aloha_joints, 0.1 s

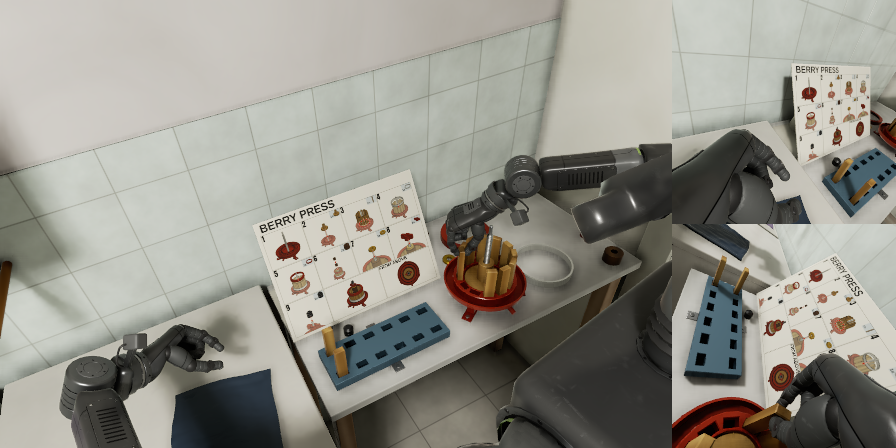R joints 90 62 -99 105 92 -42 -10, 478 -221 145, 2 1 -100, 64 77 2, 1, tips 15 35 124, 16 57 125, 7 45 63, -10 43 56, -22 42 51. L joints 67 60 -64 58 135 -73 -21, 520 358 191, -29 -69 -67, -92 38 0, 11, tips 15 -28 124, 15 -66 126, 6 -43 74, -10 -40 66, -22 -39 59. Torso joints 318. Base. Camera -66 387 883, 69 -37 -62, -54 -83 -10
[1.163, 1.050, -1.121, 1.016, 2.352, -1.274, -0.362, 0.12, 0.015, -0.028, 0.124, 0.015, -0.066, 0.126, 0.006, -0.043, 0.074, -0.010, -0.040, 0.066, -0.022, -0.039, 0.059, 1.563, 1.085, -1.720, 1.837, 1.606, -0.740, -0.174, 0.01, 0.015, 0.035, 0.124, 0.016, 0.057, 0.125, 0.007, 0.045, 0.063, -0.010, 0.043, 0.056, -0.022, 0.042, 0.051, 0.318, 0.000, 0.000, 0.000]

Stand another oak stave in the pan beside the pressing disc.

[1.163, 1.050, -1.121, 1.015, 2.352, -1.274, -0.362, 0.12, 0.015, -0.028, 0.124, 0.015, -0.066, 0.126, 0.006, -0.043, 0.074, -0.010, -0.040, 0.066, -0.022, -0.039, 0.059, 1.550, 1.083, -1.723, 1.834, 1.597, -0.728, -0.175, 0.00, 0.017, 0.048, 0.119, 0.019, 0.044, 0.120, 0.007, 0.044, 0.063, -0.010, 0.043, 0.056, -0.021, 0.042, 0.051, 0.318, 0.000, 0.000, 0.000]
